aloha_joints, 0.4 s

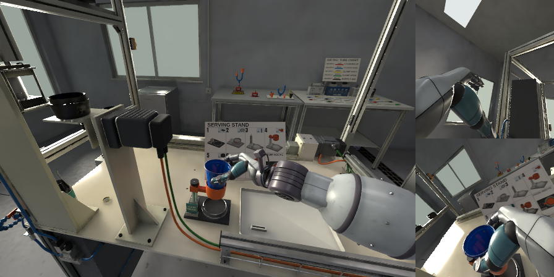R joints 95 45 -77 115 37 -36 115, 738 63 204, 6 87 -49, 99 -9 -5, 72, tips 21 7 153, 30 101 155, 6 99 154. L joints 139 119 -40 135 -124 72 -98, 294 620 769, 93 27 -25, 0 -68 -73, 119, tips 21 14 152, 30 -130 154, 6 -130 154. Torso joints 427. Base. Head 10 27. Camera 230 16 600, 88 15 -45, 17 -98 0
[2.427, 2.076, -0.694, 2.355, -2.173, 1.265, -1.716, 1.00, 0.021, 0.014, 0.152, 0.030, -0.130, 0.154, 0.006, -0.130, 0.154, 1.661, 0.787, -1.346, 2.015, 0.638, -0.636, 2.015, 0.61, 0.021, 0.007, 0.153, 0.030, 0.101, 0.155, 0.006, 0.099, 0.154, 0.427, 0.000, 0.000, 0.000, 0.174, 0.472]

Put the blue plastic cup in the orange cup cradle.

[2.427, 2.076, -0.693, 2.355, -2.173, 1.265, -1.716, 1.00, 0.021, 0.013, 0.152, 0.030, -0.130, 0.154, 0.006, -0.130, 0.154, 1.649, 0.786, -1.344, 2.012, 0.628, -0.631, 2.014, 0.48, 0.022, 0.018, 0.153, 0.030, 0.095, 0.155, 0.006, 0.094, 0.153, 0.427, 0.000, 0.000, 0.000, 0.174, 0.472]
